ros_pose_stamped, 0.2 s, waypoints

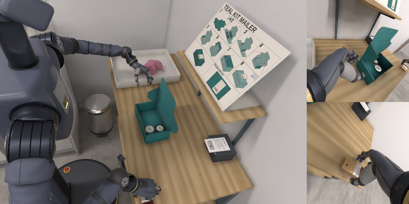R 376 -288 28, 0 -13 -99, 100 -4 0, 65, tips 15 7 124, 24 86 125, 6 87 125, -10 41 66, -21 39 60. L 496 275 154, -16 -80 -57, -98 19 0, 45, tips 15 -17 125, 21 -77 125, 4 -77 126, -12 -78 121, -28 -79 109. Base. Camera 258 -550 920, 24 64 -73, 96 -27 9
right_pose: {position: {x: 0.3758, y: -0.2884, z: 0.0284}, orientation: {x: 0.719, y: 0.692, z: -0.048, w: 0.048}}
right_gripper: {position: 0.0648}
right_thumb: {thumb_x: 0.0149, thumb_y: 0.0068, thumb_z: 0.1243}
right_index: {index_x: 0.0236, index_y: 0.0865, index_z: 0.1254}
right_middle: {middle_x: 0.0064, middle_y: 0.0867, middle_z: 0.1254}
right_ring: {ring_x: -0.0101, ring_y: 0.0406, ring_z: 0.0659}
right_little: {little_x: -0.0210, little_y: 0.0393, little_z: 0.0596}
left_pose: {position: {x: 0.4964, y: 0.2747, z: 0.1540}, orientation: {x: 0.563, y: -0.685, z: 0.293, w: 0.358}}
left_gripper: {position: 0.0453}
left_thumb: {thumb_x: 0.0150, thumb_y: -0.0167, thumb_z: 0.1246}
left_index: {index_x: 0.0209, index_y: -0.0770, index_z: 0.1251}
left_middle: {middle_x: 0.0037, middle_y: -0.0769, middle_z: 0.1257}
left_ring: {ring_x: -0.0121, ring_y: -0.0775, ring_z: 0.1212}
left_little: {little_x: -0.0277, little_y: -0.0792, little_z: 0.1092}
base: {forward: 0.0000, left: 0.0000, turn_left: 0.000}

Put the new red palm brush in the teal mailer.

right_pose: {position: {x: 0.3759, y: -0.2884, z: 0.0173}, orientation: {x: 0.718, y: 0.693, z: -0.047, w: 0.048}}
right_gripper: {position: 0.0557}
right_thumb: {thumb_x: 0.0149, thumb_y: 0.0118, thumb_z: 0.1243}
right_index: {index_x: 0.0236, index_y: 0.0815, index_z: 0.1254}
right_middle: {middle_x: 0.0064, middle_y: 0.0817, middle_z: 0.1254}
right_ring: {ring_x: -0.0101, ring_y: 0.0405, ring_z: 0.0650}
right_little: {little_x: -0.0214, little_y: 0.0393, little_z: 0.0590}
left_pose: {position: {x: 0.4962, y: 0.2744, z: 0.1533}, orientation: {x: 0.559, y: -0.684, z: 0.297, w: 0.363}}
left_gripper: {position: 0.0457}
left_thumb: {thumb_x: 0.0148, thumb_y: -0.0168, thumb_z: 0.1247}
left_index: {index_x: 0.0209, index_y: -0.0771, index_z: 0.1260}
left_middle: {middle_x: 0.0037, middle_y: -0.0770, middle_z: 0.1256}
left_ring: {ring_x: -0.0121, ring_y: -0.0776, ring_z: 0.1212}
left_little: {little_x: -0.0275, little_y: -0.0796, little_z: 0.1087}
base: {forward: 0.0000, left: 0.0000, turn_left: -0.001}
